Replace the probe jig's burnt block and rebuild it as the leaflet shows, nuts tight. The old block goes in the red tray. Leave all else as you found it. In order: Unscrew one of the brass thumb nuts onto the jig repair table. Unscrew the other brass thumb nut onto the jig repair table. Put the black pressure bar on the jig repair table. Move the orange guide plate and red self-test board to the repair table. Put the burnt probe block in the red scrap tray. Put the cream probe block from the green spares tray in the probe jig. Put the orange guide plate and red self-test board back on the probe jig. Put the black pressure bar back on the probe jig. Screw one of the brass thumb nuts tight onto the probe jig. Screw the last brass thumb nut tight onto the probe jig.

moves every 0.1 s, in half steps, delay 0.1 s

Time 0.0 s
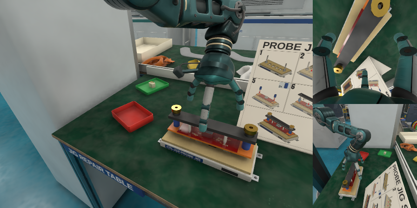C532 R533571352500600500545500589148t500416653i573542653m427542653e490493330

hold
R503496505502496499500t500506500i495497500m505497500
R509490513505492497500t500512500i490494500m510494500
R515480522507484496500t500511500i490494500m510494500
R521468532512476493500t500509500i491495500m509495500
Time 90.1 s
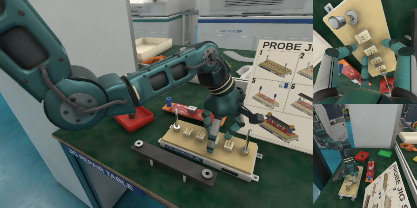C532 R537589345495600501400495500058t500467654i548528653m481511653e464533312

R500484502t500491500m494503501
R498470510t500490500m494504501
R492464537t500491500m494504501
R487468565499502498500t500491499m494503500
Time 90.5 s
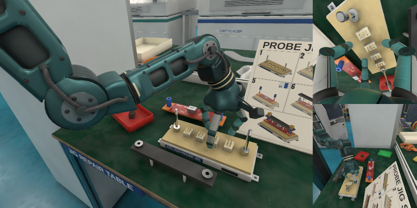C532 R536585346496600501400496500070t500455654i548528653m474515653e464533313

R484480587t500491499m494503500
R480492600499502498500t500493499m494503500
R479498604499502498500m494504500
R480500602501502496500m494504500
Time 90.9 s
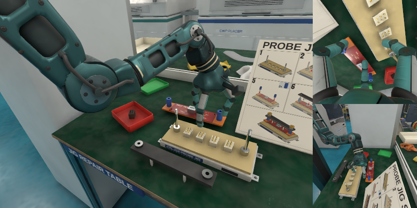C532 R532582365498600500400498502082t500445653i548528653m467519654e466531321

R481500596501502496500m494504500
R484502587m494504500
R488506563500502498500m494504500
R492510539m494504500
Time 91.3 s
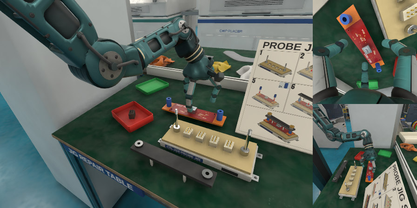C532 R529582385500600500400500503088t500444652i548528653m460523654e469526333

R496506517500500500500m494503499
Rm494503499
R500500498
hold
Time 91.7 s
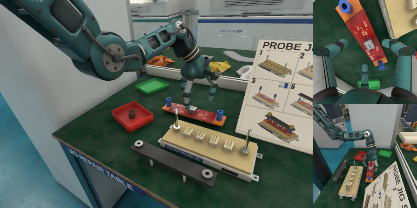C532 R528583388500600500400500503093t500444652i548528653m453527653e470523337

R500504500
R500514500
R500528498
R500544498
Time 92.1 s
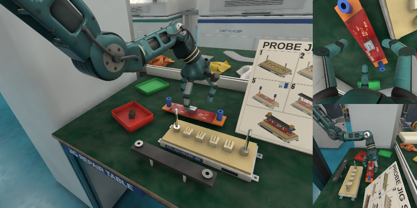C532 R528585388500600500400500503095t500444652i548528653m452528653e470523337

R500554498
R500544498
R500528498
R500512500
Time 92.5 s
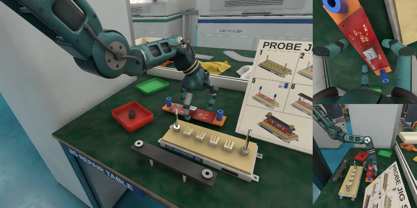C532 R528595387500600500400500503095t500444652i548528653m452528653e471523337

R500504500
hold
hold
Rt500506500i495497500m505497500
Rt500511500i490494500m510494500
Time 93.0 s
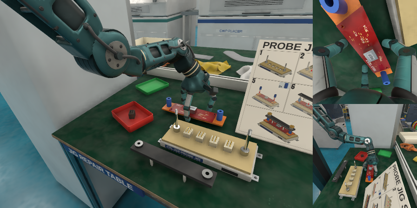C532 R528596387500600500400500503094t500444652i548528652m452528653e471522338

Rt500512500i490494500m510494500
Rt500512500i490494500m510494500
Rt500512500i502501500m510494500
Rt500501500i498499500m501499500
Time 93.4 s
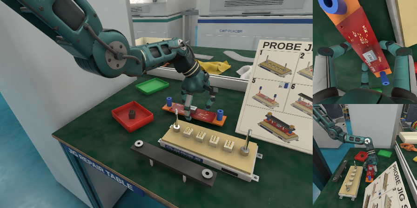C532 R528596387500600500400500503073t500457653i541524653m462522653e471522338

Rt500501499i491495498m504498499
Rt500502499i483490497m506497498
Rt500506498i483490496m510496497
Ri484491497m509496498
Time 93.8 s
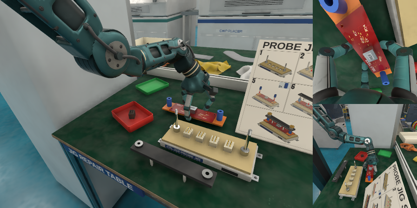C532 R528596387500600500400500503070t500459652i541524653m464521652e471522338

Ri487492498m509497498
Rm509497498
R500492500m509498498
R500478500m509498498
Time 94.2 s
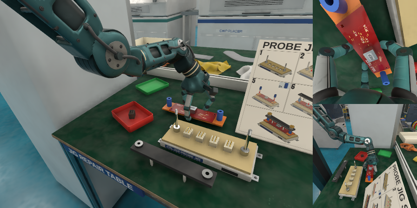C532 R528596387500600500400500503069t500461652i542524653m465520652e471522338

R500456500m509499498
R500432500i486492497m509499498
R499418496500498500500m509499498
R500414485m509500498
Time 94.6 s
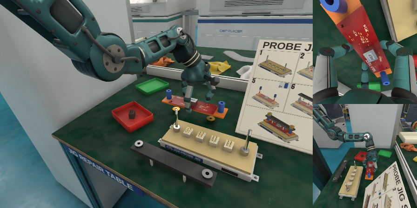C532 R528585388500600500400500503068t500461652i542524653m466520652e470524336

R502424468m509500498
R505438448t500503499m509500498
R508458428m509501499
R509478418m508501499
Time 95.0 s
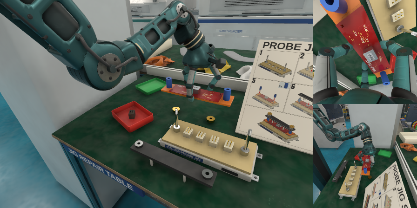C532 R529570379501600500400501502068t500461652i542524653m466520651e468526332

R508492413m508501499
R506498411m509501499
R506500413m509501499
R507500417m509501499
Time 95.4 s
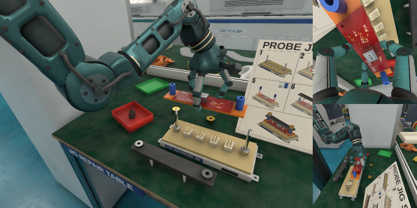C532 R531568360500600500400500502069t500461651i542524653m465520652e466531321

R505500431m509501499
R505500450m509501499
R503500472m509501499
R501500490m509501498
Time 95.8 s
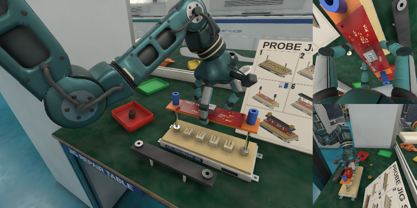C532 R532569347500600500400500503069t500461651i542524653m465520652e462533314

R500498498m509501498
Rm509501498
Rm509502499
Rm509502499
R500500500m509502499
R500506502m509501499
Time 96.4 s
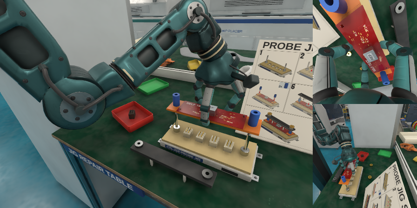C532 R532569347500600500400500503069t500461651i542524653m465520652e462534313

R500514502m509501499
R498518501m509501499
R498516500m509501499
R500508500m509501498
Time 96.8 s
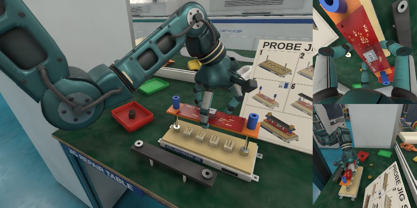C532 R532572347500600500400500503069t500461651i542524653m465520652e462534313

R500502500m509501498
Rm509501498
Rm509502499
R500500500m509502499
R500506500m509502499
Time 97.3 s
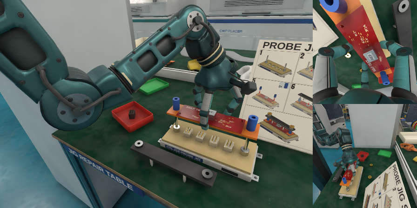C532 R532572347500600500400500502068t500461651i542524653m465520652e461534313

R500512500m509501499
R498516500m509501499
R500514500m509501499
R500508500m509501499
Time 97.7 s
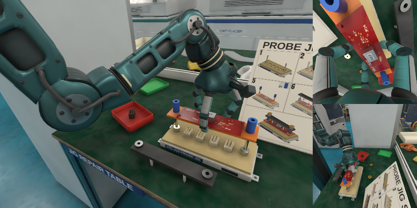C532 R532575347500600500400500503069t500461651i542524653m465520652e461534313

Rm509502499
R500504500m509502498
Rm509502498
R500502500m509502499
R502500499m508502499
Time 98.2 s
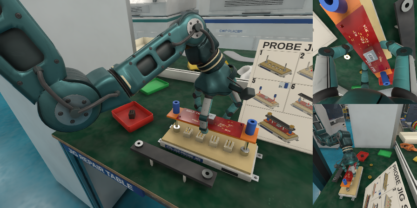C532 R532576347500600500400500503068t500461651i542524652m466520651e461534312

R503500497m508502499
R502500499m509501499
R498498501m509501499
R495498503m509501499
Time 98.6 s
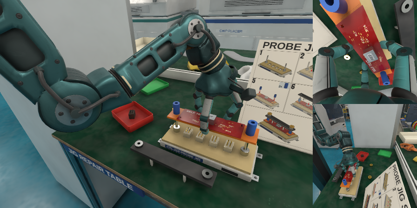C532 R532576347500600500400500503068t500461651i542524652m465520652e461534312

R495500503m509502499
R500500502m509502499
R502502500m508502499
Rm508502499
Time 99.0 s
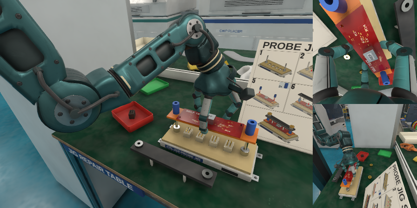C532 R532576347500600500400500503068t500461651i542524652m466520652e460534312

Rt501503500m509502499
Rm509502499
Rm509502499
R500500498m509502498
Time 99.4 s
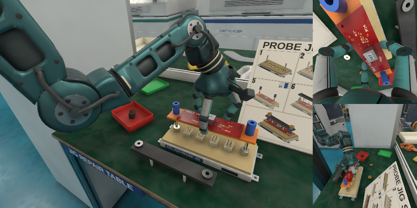C532 R532576347500600500400500503069t500460652i542524652m465520652e461534312

R500510500m509502498
R498524500m509502498
R498532500m508502499
R500534500m508502499
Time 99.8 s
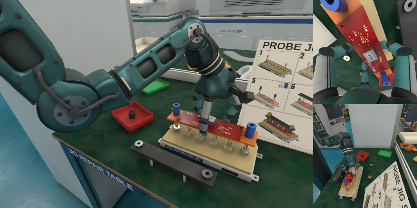C532 R532579347500600500400500502068t500460652i542524652m465520652e460534312

R500534500m508502499
R498532500m508502499
R498524500m508502499
R500516500m508502499
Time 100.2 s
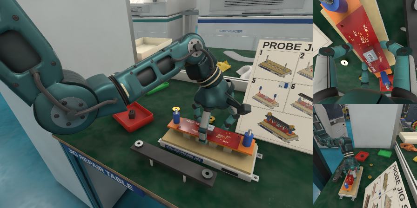C532 R532586347500600500400500503069t500460652i542524652m465520652e459535312

R500508500m508502499
Rm508502499
Rm508502499
Rm508502499
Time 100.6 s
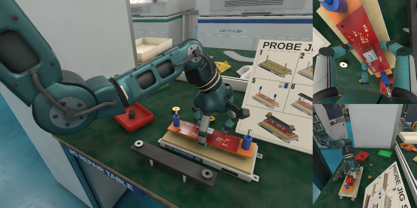C532 R532588347500600500400500502069t500460652i542524652m465520652e459535311

Rt500502499i489494498m506500499
Rt500501500i496498500m502500500
Rt500499500i501500500m499500500
Rt500499500m499501500
Rt500498500i501501500m498501500
Rt500497500i501501500m498501500
Rt500492500i504503500m493504500
Rt500486500i509505500m487508500
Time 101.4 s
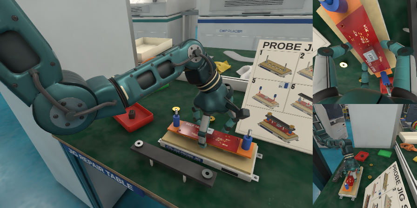C532 R532588347500600500400500503074t500457652i544526652m463521652e459535311

Ri507504500m489506500
Rt500493500i503502500m494504500
R500498500i499499500
R500482500i497498500
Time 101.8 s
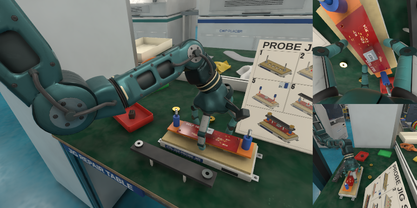C532 R532588347500600500400500503096t500445652i551529653m452528652e459535311

R498464500
R493436494
R481418487
R454424472
